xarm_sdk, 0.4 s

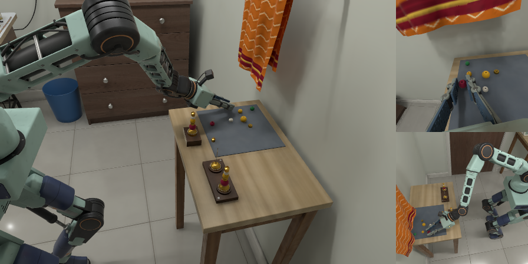R 691 293 42, 79 28 -54, 35 -94 2, 22. Base. Camera 441 -561 653, 13 75 -65, 99 -13 5
arm.set_servo_cartesian([691.4, 293.2, 42.0, 177.6, -57.3, 22.6])
arm.set_gripper_position(136)
base.move(0.0, 0.0, 0.0)

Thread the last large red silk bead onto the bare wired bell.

arm.set_servo_cartesian([670.9, 260.8, 101.2, 177.6, -57.4, 20.0])
arm.set_gripper_position(113)
base.move(0.2, -0.1, 0.0)
